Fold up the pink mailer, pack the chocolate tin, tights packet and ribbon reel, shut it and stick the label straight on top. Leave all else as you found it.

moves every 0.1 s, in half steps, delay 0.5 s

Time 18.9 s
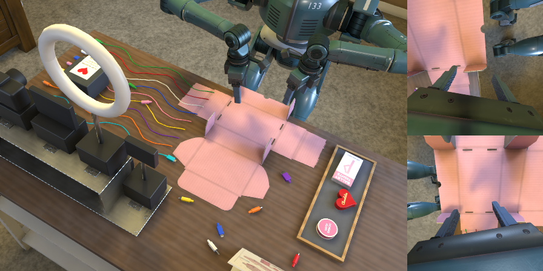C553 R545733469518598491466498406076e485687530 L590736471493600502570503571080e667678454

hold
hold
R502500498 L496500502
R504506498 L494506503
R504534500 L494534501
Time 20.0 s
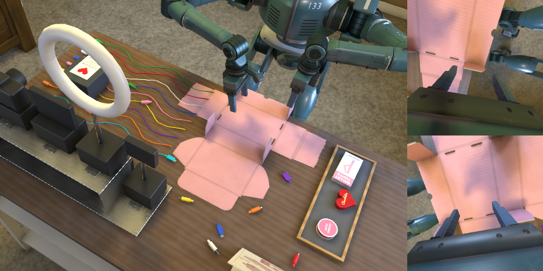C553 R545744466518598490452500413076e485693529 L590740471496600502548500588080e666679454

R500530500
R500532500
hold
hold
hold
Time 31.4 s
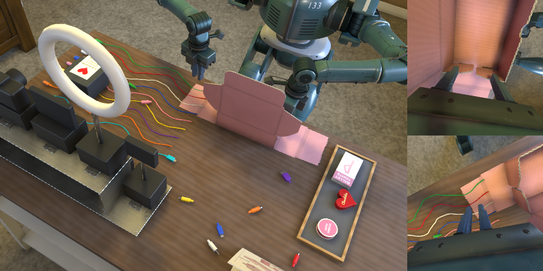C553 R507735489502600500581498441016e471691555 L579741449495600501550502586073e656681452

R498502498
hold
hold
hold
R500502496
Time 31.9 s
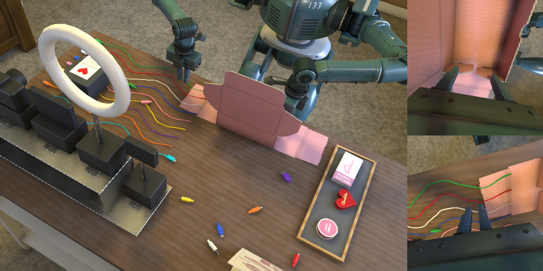C553 R496743493500600500588500452016e469695563 L579741449495600501550502586073e656681452

R500504496
R498504496
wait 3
R499502488500496500484
R498508480500492500500
R498536482e503502486
R497564492e498514496
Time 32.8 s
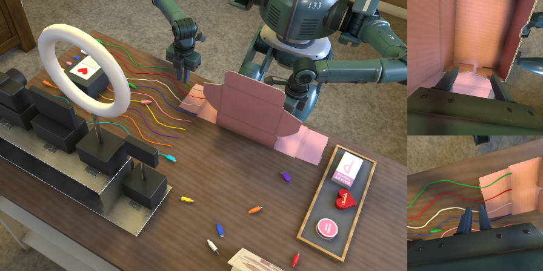C553 R496743493500600500588500452016e469695563 L579741449495600501550502586073e656681452

R498566496
R500552498
R502532496
R502520496
R507510495
R511506491
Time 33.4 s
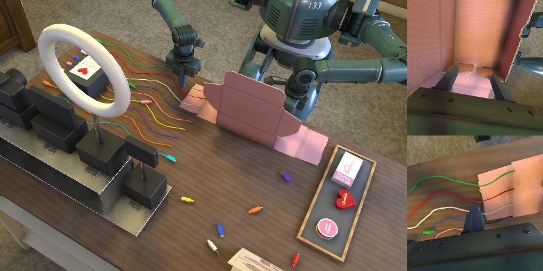C553 R496750490500600500589500455000e470696561 L579741449495600501550502586073e656681452

R515506490
R515506490 L500532500
R511498493
R509490495500498498500
R505480494
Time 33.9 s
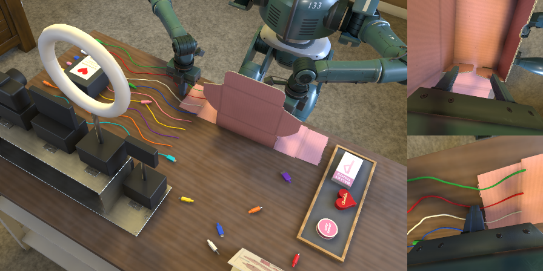C553 R496757490499600499589500455000e470699561 L579741449495600501550502586073e656681452

R507476495
R511470491
R513466489
R520466486
R524468484
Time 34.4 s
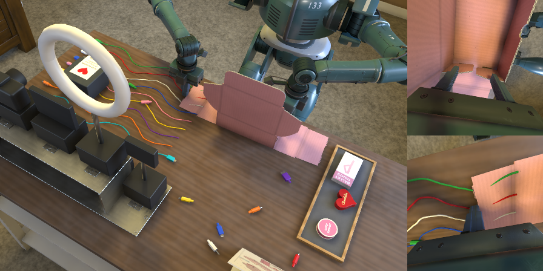C553 R499756489499600500589500455000e470699559 L579741449495600501550502586073e656681452

R528474483
R528478483
R530486481
R532494479
R534502480
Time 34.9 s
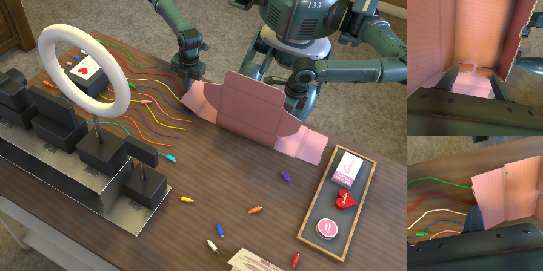C553 R501748488499600500590501456000e471696556 L579741449495600501550502586073e656681452

R532508481
R528512483
R522516486
R513514491
hold
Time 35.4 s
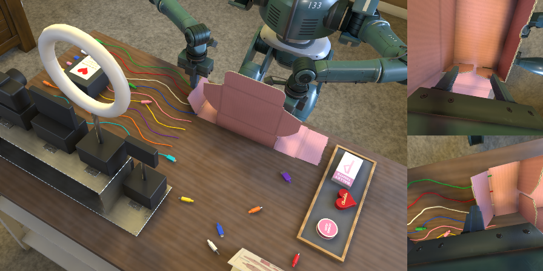C553 R508743484499600500590500456000e473694550 L579741449495600501550502586073e656681452

hold
hold
R507490493502500500540
R515474488502500500540
R526456483500500500540
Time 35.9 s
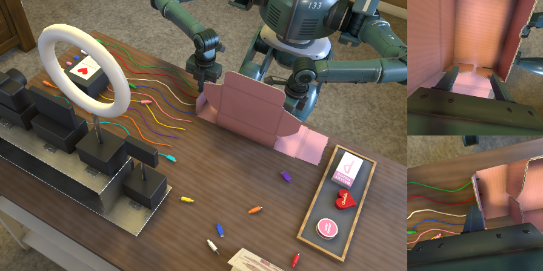C553 R513745482500600499590500456000e475695546 L579741449495600501550502586073e656681452

R530448479500500500540e517466472
R541452476500500500540
R547464473500500500540
R556486468500500500539
R560506464498500500500
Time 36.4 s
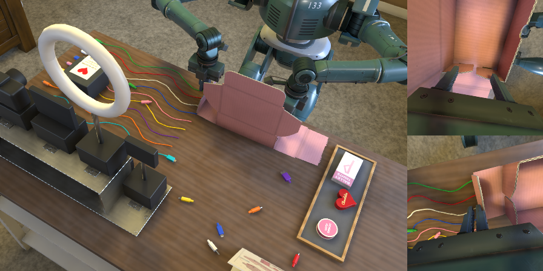C553 R516740480500600500590500456016e476693543 L579741449495600501550502586073e656681452

R554524466490500503500
R540534468481500508500
R519540474472500513500
R500542478466502518500
R488546483462502520500
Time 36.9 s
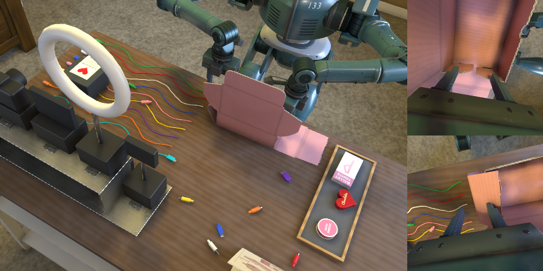C553 R529733474499600500590500456061e483688532 L579741449495600501550501586073e656681452

R481550486459500522500
R481548486460500520500
R485540488464500518500
R489526491474500513500
R493514491483500508500
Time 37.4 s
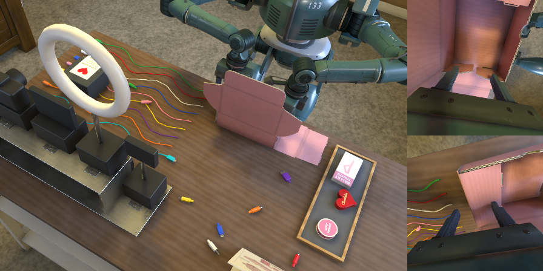C553 R534740468489597478589500455073e484690530 L579741449495600501550502586073e656681452

hold
hold
R498504498502500502500
hold
hold
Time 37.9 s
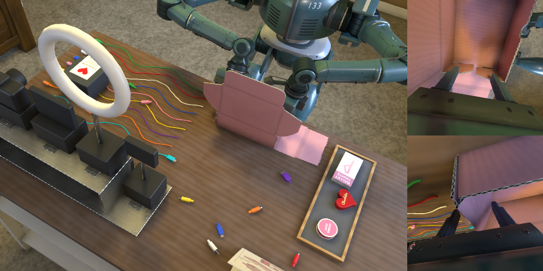C553 R531749466476583450590500455073e481695534 L579741449495600501550502586073e656681452

R498502498500500500460
R498502496500500500460
R498504498500500500460
R498504498502500500460
R498502500502500500461
R494502499
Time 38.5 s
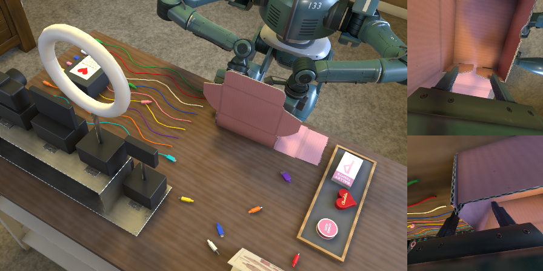C553 R531750466474582448589500455073e481696534 L579741449495600501550502586073e656681452

hold
hold
hold
R490500501502502502495
hold
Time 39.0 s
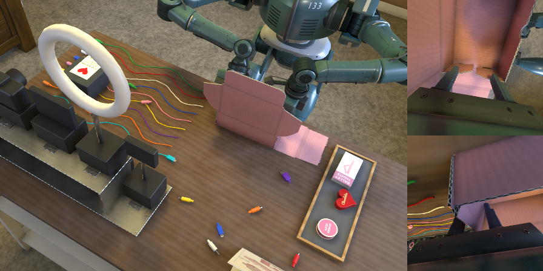C553 R532750465475582448590499456036e482696533 L579741449495600501550502586073e656681452

hold
R490500499502502504500
R488500499500502514500
R484500498499502524496
R482500496499500530490
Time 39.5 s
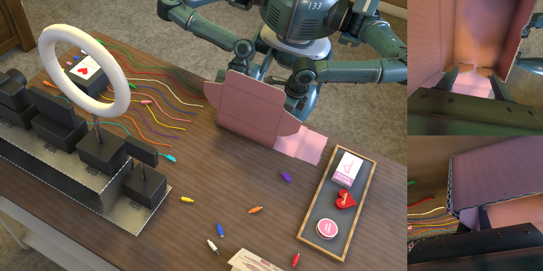C553 R532750466476582448590499456016e482696534 L578741449495600501551502586073e656681452

R483502494499500530500
R485508494497504526503
hold
R487508495498506516500
R489500495499504512497
